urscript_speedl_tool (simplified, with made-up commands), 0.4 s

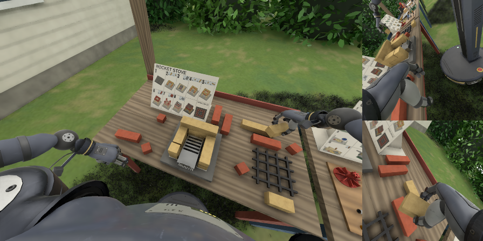R 489 504 338, 1 100 0, -21 0 98, 43, tips 15 10 125, 24 67 126, 6 67 126, -10 42 56, -22 42 51. L -309 579 182, 0 100 0, -100 -1 7, 65, tips 15 -7 124, 24 -87 125, 6 -87 125, -10 -41 66, -21 -39 60. Base. Camera 1465, 0 80 60, 100 0 0

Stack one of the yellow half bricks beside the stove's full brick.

right: speedl(in_tool([0.288, 0.009, -0.067, -0.01, -0.02, -0.78]), a=5)
right: rq_move(184)
right: set_thumb([0.004, 0.027, -0.011])
right: set_index([-0.002, -0.013, -0.005])
right: set_middle([-0.001, -0.011, -0.008])
right: set_ring([0.000, 0.000, 0.000])
right: set_little([0.000, 0.000, 0.000])
left: speedl(in_tool([0.000, 0.000, 0.000, 0.00, 0.00, 0.00]), a=5)
left: rq_move(82)
left: set_thumb([0.000, 0.000, 0.000])
left: set_index([0.000, 0.000, 0.000])
left: set_middle([0.000, 0.000, 0.000])
left: set_ring([0.000, 0.000, 0.000])
left: set_little([0.000, 0.000, 0.000])
set_base([0.000, 0.000, 0.000])
